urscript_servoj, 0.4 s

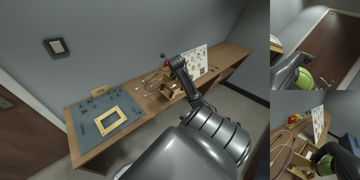R joints -2 47 34 114 11 -110 73, 330 -606 202, 21 -6 -98, -8 -100 5, 0, tips 15 39 124, 24 53 126, 7 54 126, -10 43 56, -22 41 51. L joints -48 11 74 143 108 -25 32, 254 436 388, 90 -44 0, -42 -85 -33, 96, tips 15 12 123, 21 -106 124, 4 -106 125, -13 -107 122, -28 -104 102. Torso joints 421. Base. Head -40 45. Camera 81 -53 633, 54 -45 -71, -64 -77 0
servoj([-0.0424, 0.8269, 0.5919, 1.9953, 0.1882, -1.9252, 1.2764]) # right
rq_move(255) # right
set_thumb([0.015, 0.039, 0.124]) # right
set_index([0.024, 0.053, 0.126]) # right
set_middle([0.007, 0.054, 0.126]) # right
set_ring([-0.010, 0.043, 0.056]) # right
set_little([-0.022, 0.041, 0.051]) # right
servoj([-0.8297, 0.1940, 1.2947, 2.4927, 1.8823, -0.4361, 0.5533]) # left
rq_move(0) # left
set_thumb([0.015, 0.012, 0.123]) # left
set_index([0.021, -0.106, 0.124]) # left
set_middle([0.004, -0.106, 0.125]) # left
set_ring([-0.013, -0.107, 0.122]) # left
set_little([-0.028, -0.104, 0.102]) # left
set_torso([0.421])
set_base([0.000, 0.000, 0.0000])
set_head([-0.6989, 0.7918])

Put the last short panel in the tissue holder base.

servoj([-0.0754, 0.8146, 0.6133, 1.9720, 0.1629, -1.9126, 1.2947]) # right
set_thumb([0.017, 0.055, 0.119]) # right
set_index([0.022, 0.045, 0.123]) # right
set_middle([0.006, 0.047, 0.123]) # right
servoj([-0.8310, 0.1947, 1.2954, 2.4935, 1.8815, -0.4349, 0.5551]) # left
set_base([0.000, 0.000, -0.0001])
set_head([-0.6973, 0.7916])
